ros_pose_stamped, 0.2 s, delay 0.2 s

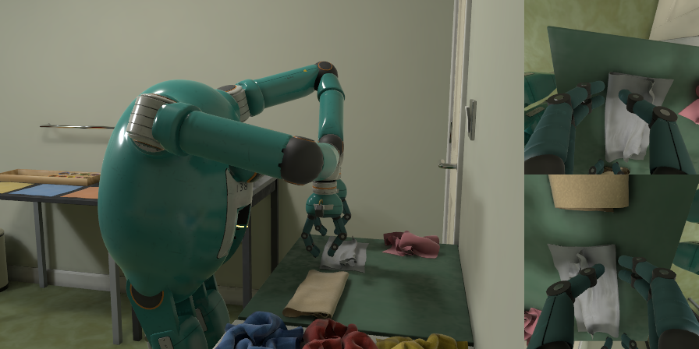R 336 26 861, 0 -1 -100, -100 -6 0, 19, tips 0 -19 145, 12 18 147, -12 17 147. L 321 223 860, 1 0 -100, 100 7 1, 19, tips 0 19 145, 12 -18 147, -12 -18 147. Base. Camera 572 -1354 1299, -27 95 -17, 96 27 -1
right_pose: {position: {x: 0.3361, y: 0.0257, z: 0.8611}, orientation: {x: 0.729, y: -0.685, z: 0.001, w: 0.002}}
right_gripper: {position: 0.0189}
right_thumb: {thumb_x: 0.0000, thumb_y: -0.0186, thumb_z: 0.1455}
right_index: {index_x: 0.0115, index_y: 0.0177, index_z: 0.1467}
right_middle: {middle_x: -0.0115, middle_y: 0.0173, middle_z: 0.1469}
left_pose: {position: {x: 0.3213, y: 0.2232, z: 0.8604}, orientation: {x: 0.683, y: 0.730, z: 0.004, w: 0.004}}
left_gripper: {position: 0.0193}
left_thumb: {thumb_x: 0.0000, thumb_y: 0.0186, thumb_z: 0.1451}
left_index: {index_x: 0.0115, index_y: -0.0178, index_z: 0.1467}
left_middle: {middle_x: -0.0115, middle_y: -0.0177, middle_z: 0.1468}
base: {forward: 0.0000, left: 0.0000, turn_left: 0.000}

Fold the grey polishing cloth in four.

right_pose: {position: {x: 0.3368, y: 0.0258, z: 0.8401}, orientation: {x: 0.731, y: -0.683, z: 0.010, w: 0.001}}
right_gripper: {position: 0.0188}
right_thumb: {thumb_x: 0.0000, thumb_y: -0.0185, thumb_z: 0.1455}
right_index: {index_x: 0.0115, index_y: 0.0177, index_z: 0.1471}
right_middle: {middle_x: -0.0115, middle_y: 0.0171, middle_z: 0.1469}
left_pose: {position: {x: 0.3193, y: 0.2233, z: 0.8392}, orientation: {x: 0.683, y: 0.730, z: 0.009, w: 0.010}}
left_gripper: {position: 0.0198}
left_thumb: {thumb_x: 0.0000, thumb_y: 0.0191, thumb_z: 0.1449}
left_index: {index_x: 0.0115, index_y: -0.0177, index_z: 0.1468}
left_middle: {middle_x: -0.0115, middle_y: -0.0176, middle_z: 0.1468}
base: {forward: -0.0001, left: -0.0001, turn_left: 0.000}
